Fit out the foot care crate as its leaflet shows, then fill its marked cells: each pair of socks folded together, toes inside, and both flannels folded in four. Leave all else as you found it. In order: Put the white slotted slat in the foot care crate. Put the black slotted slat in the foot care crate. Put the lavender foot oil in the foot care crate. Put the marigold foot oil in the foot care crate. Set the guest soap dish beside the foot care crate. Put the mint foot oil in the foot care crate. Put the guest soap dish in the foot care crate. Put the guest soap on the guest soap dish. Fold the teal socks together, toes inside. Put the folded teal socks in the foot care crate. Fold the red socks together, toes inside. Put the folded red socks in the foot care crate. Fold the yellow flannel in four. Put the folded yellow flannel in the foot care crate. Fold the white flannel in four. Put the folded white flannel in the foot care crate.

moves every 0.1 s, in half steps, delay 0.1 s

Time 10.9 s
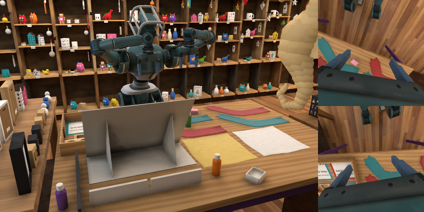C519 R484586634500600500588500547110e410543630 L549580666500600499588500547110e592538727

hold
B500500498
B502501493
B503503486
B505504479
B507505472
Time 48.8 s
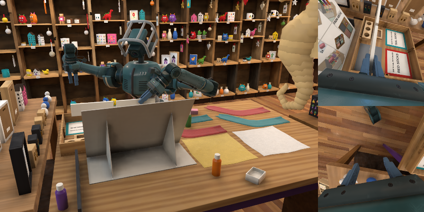C519 R365601638499600500569500428068e340579701 L477596532427565478471499596010e569594587

L492500499 B501499505
L494500499 B500499504
L496498501498500500500
L502498500
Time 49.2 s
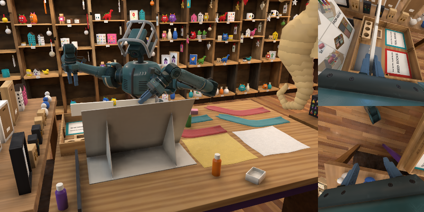C519 R365601636499600500571500429068e339579699 L477596532427564478471499596010e569594587

L512500500 B500500501
L518500499500498500500 B501500502
L510498499 B501499503
L498498498 B501499503
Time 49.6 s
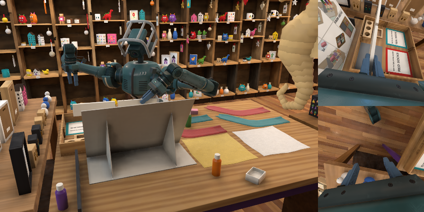C519 R366601636499600500571500429068e339579698 L480596532427565477470500595010e570594588

L492500499500502502500 B500498504
L492500499 B500498506
L490500499500502502500 B501498507
L488498500500504500500 B501498508
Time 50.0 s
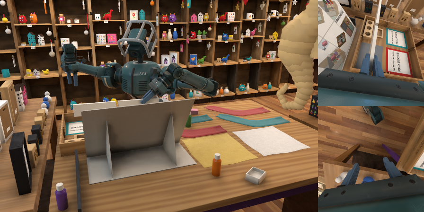C519 R365601635499600500572500430068e338579697 L480596532427564477470500595010e570594589

L488500500 B501498509
L488498500498504500500 B501497510
L486498498498504502500 B501497511
L482500499500504502500 B501496511
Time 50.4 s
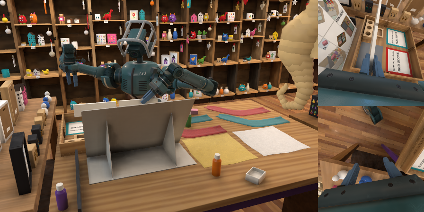C519 R366601632499600500574500432068e336579692 L480596532427565477470500595010e569594590

L482500499500504502500 B502496512
L482500499500506500500 B502496514
L479498497500506500500 B502496515
L479498497498506502500 B502495516
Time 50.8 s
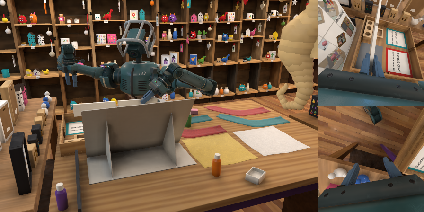C519 R366601628500600500576500435068e334579687 L480597532427565477470499595010e568594591

L476498500498506502500 B502495516
L476500500500506500500 B502495517
L475498498500508500500 B502495518
L475500498500508502500 B502494519
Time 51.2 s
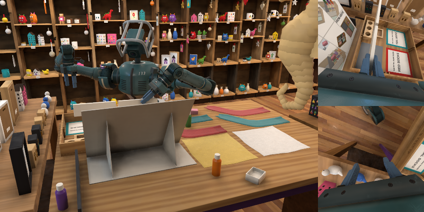C519 R366601623499600500579500439068e332579680 L480596532427565477469500595010e566594593

L471500498500508502500 B502494519
L471498498500506500500e482492487 B502494520
L469498498498508500500 B503494521
L471498498498508502500 B503494522
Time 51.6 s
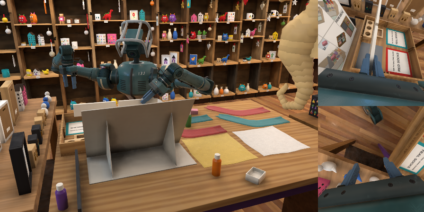C519 R367601617500600500582500443068e330579674 L480596532427565477469499595010e565594595

L469500498500510502500 B503493522
L469500498500510500500 B502493522
L467500497500508500500 B503493523
L467498497500508502500 B503493523
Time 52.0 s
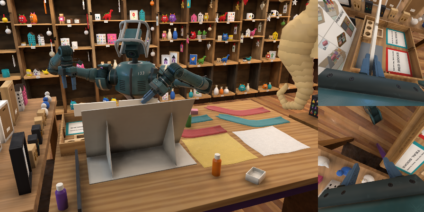C519 R368601611500600500586500449068e328579665 L480596532427565477470500595010e562593597

L467498497498508502500 B503493524
L465500499498510500500 B503493524
L465500497500510500500 B503493525
L465500497500510502500 B503492525
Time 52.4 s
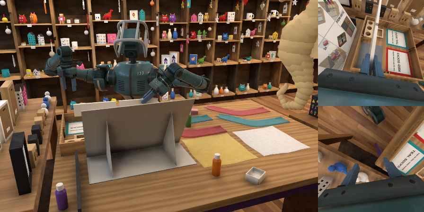C519 R371601603500600500590500456068e326579652 L481596532427565477469500595010e559593600

L464498499500510502500 B503492526
L463498497498510500500 B503492526
L465500497500510500500 B503493526
L465500497500510502500 B503493525
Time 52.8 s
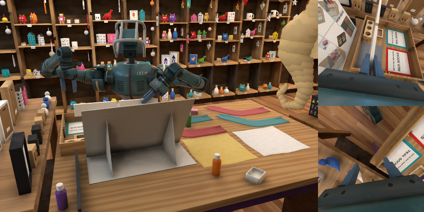C519 R373601595500600500593500462068e325579641 L481596532427565477469500595010e556592603

L463498497498510502500 B503492525
L463498497498510500500 B503492526
L463498497500510500500 B503492526
L465500497500510502500 B503492526
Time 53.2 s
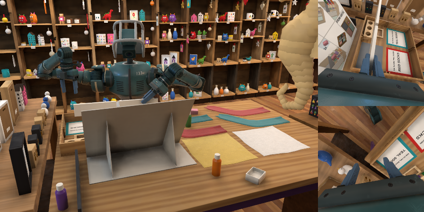C519 R376601589500600500595500469068e324579633 L481596532427564476469500595010e553592605

L463500497500510502500 B503492526
L463500497500510500500 B504492526
L465498497500510500500 B504493525
L465500497500510500500 B503493525
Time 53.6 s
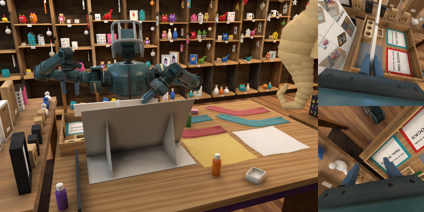C519 R380601581500600499597500477068e325579619 L481596532427565477469500595010e549591607

L465498499498508502500 B503493525
L465498499498508502500 B503492525
L465500497500510502500 B503492524
L465500497500510500500 B503493524
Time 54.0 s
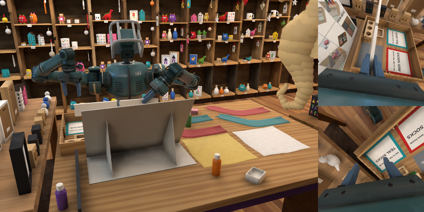C519 R385601575500600500599500484068e327579609 L481596532427564476469500595010e545591610

L467498497500508500500 B503493524
L471500496500508500500 B503493523
L469500498500510502500 B502493522
L469498498498508502500 B502494521
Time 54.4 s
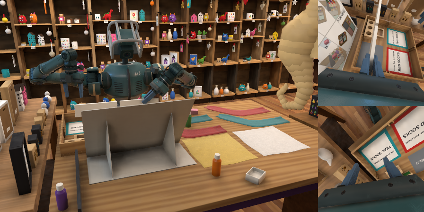C519 R389601569500600499600500491068e329579599 L481596532428565476469500595010e541590611

L471500498498508500500 B502494521
L471500498500508500500 B503494521
L471500498500508502500 B503494520
L473498496500508502500 B503494519
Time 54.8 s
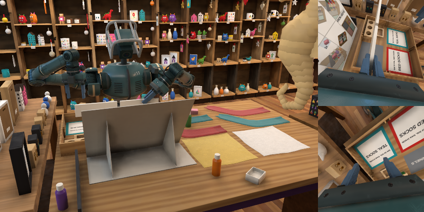C519 R393601565500600499600500496068e331579592 L482596533427565476469500595010e539590612

L475500498500508500500 B502494519
L473498498500506500500 B502495518
L476498500498506500500 B502495517
L477498497498506502500 B502495516
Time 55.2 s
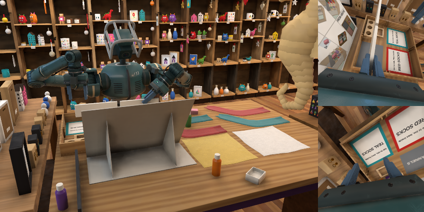C519 R397601560500600499600500503068e334579583 L482596533427565476468499595010e535589614

L479500497500506502500 B502495515
L480500499500506500500 B501496514
L482498499500504500500 B501496513
L482498499500504502500 B501497512
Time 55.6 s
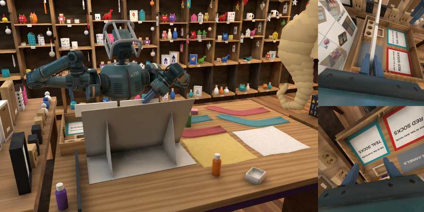C519 R401601557500600499600500507068e336579577 L482596533428565476469500595010e533588615

L486500498500504502500 B502497512
L488500500498504500500 B502497511
L486498500498504500500 B501497510
L486498498500504500500 B501497508
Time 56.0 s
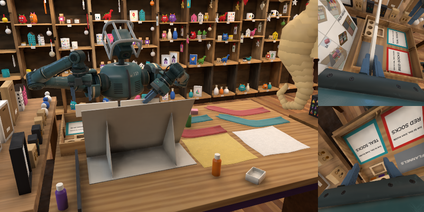C519 R403601554500600499599500510068e338579573 L482596533428564476468500595010e532588615

L490500499 B501498507
L492500499500502502500 B501498506
L494500499 B500498505
L494498499 B500499504
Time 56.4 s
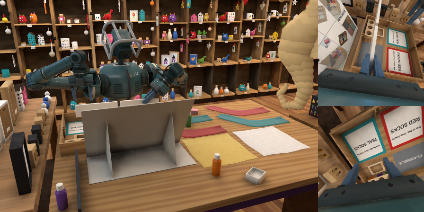C519 R405601553500600499599500512068e339579571 L482596533427564476468500595010e530588615

L496500499500502500500 B500499503
L498500500 B501499503
hold
hold
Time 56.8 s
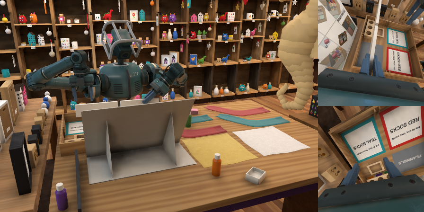C519 R406601553500600499599500513068e340579570 L482596533428565476468499595010e529588615

hold
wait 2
R500498500 L500500500
R500492500e500492500 Le502498502
R500484500e500484500 Le506494501
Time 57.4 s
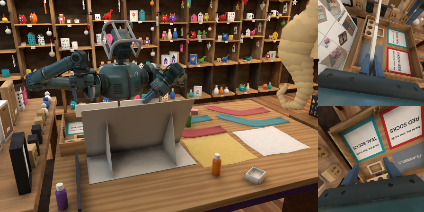C519 R406601552500600499599500513068e340579570 L482597533428565476468499595010e530588615

R500476500e500476500 L500500500e509492503
R500472500e500470500 Le509490503
R500468500e500466500 Le509488503
R500462500e500462500 Le511486504
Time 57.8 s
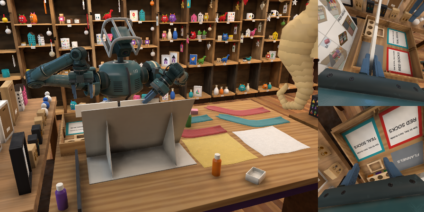C519 R406596552500600499599500513068e340572569 L482597533428565476468499595010e531585616

R500460500e500460500 Le509486505
R500460500e500460500 Le509486505
R500460500e500460500 Le507484505
R500460500e500460500 Le507484505
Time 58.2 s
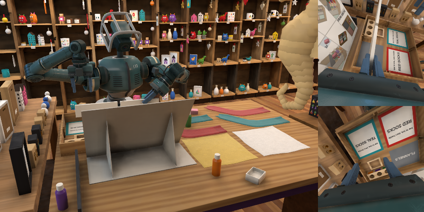C519 R406587552500600499599500513068e340564569 L482597533428565476468499595010e533582617

R500464500e500462500 Le505484503
R500468500e500466500 L500498500e505486503
R500474500e500474500 Le505488503
R500480502e500480500 L500498502e502492502
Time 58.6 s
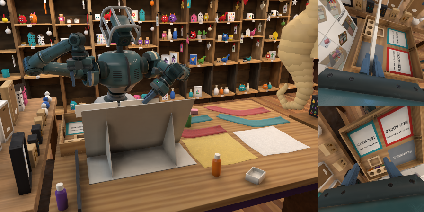C519 R406580552500600499599500513068e340557570 L482597533428565476468499595010e534579617

R500488500e500488500 Le502496502
R500494500
hold
hold
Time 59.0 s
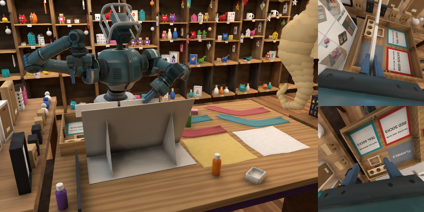C519 R406578552500600499599500513068e340555570 L482597533428565476468499595010e534578618

L496498503
R500500500 L480504515
L464512530
L455516539
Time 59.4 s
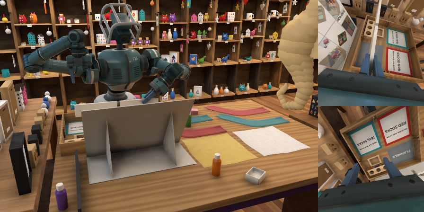C519 R406578552500600499599500513068e340555569 L481597534428565476468500595010e535579618

L453516539
L453514539500502500500
L453514539
L455514539
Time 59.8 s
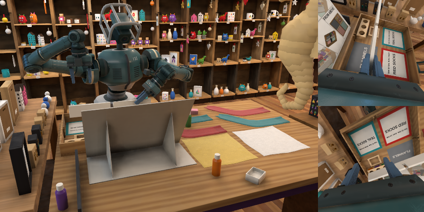C519 R406578552500600499599500513068e340555570 L470601543428565476468500595010e540583622

L459516534
L464520530500500500500
L471522523
L482524515
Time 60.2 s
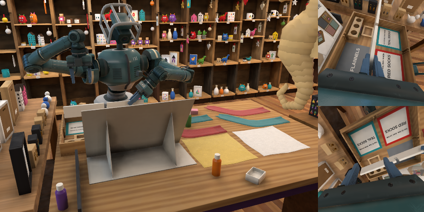C519 R406578552500600499599500513068e340555570 L461605550429566476468500595010e541585624

L487526510
L491528507
L491528507
L491528509
